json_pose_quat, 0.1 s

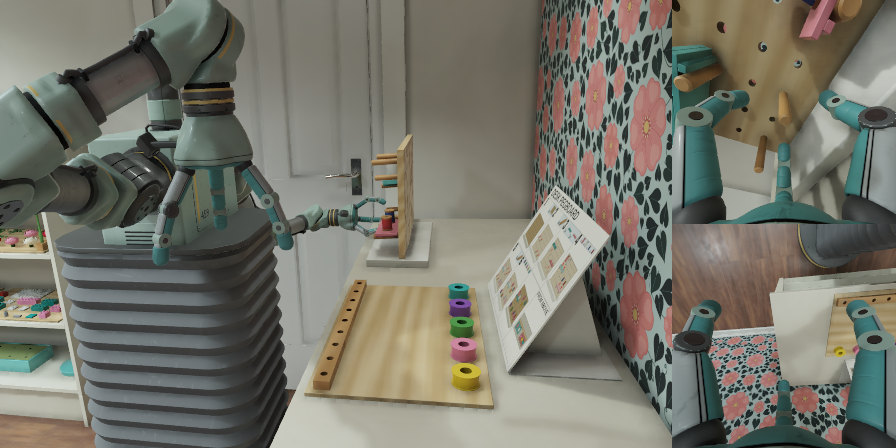R 304 -409 351, 0 0 -100, 57 82 0, 142, tips 0 -82 147, 71 41 147, -71 41 147. L 378 704 83, 100 -1 2, 0 -80 -60, 87, tips 0 52 146, 45 -26 146, -45 -26 146. Base. Camera 568 -989 530, -20 94 -26, 98 19 -5
{"right": {"position": [0.304, -0.409, 0.351], "rotation": [0.001, -0.299, -0.954, 0.000], "gripper": 0.142, "thumb": [0.000, -0.082, 0.147], "index": [0.071, 0.041, 0.147], "middle": [-0.071, 0.041, 0.147]}, "left": {"position": [0.378, 0.704, 0.083], "rotation": [0.221, -0.663, 0.224, -0.679], "gripper": 0.087, "thumb": [0.000, 0.052, 0.146], "index": [0.045, -0.026, 0.146], "middle": [-0.045, -0.026, 0.146]}, "base": [0.000, 0.000, 0.000]}

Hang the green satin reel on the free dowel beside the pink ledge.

{"left": {"position": [0.333, 0.681, 0.083], "rotation": [0.246, -0.654, 0.249, -0.671], "gripper": 0.088}}
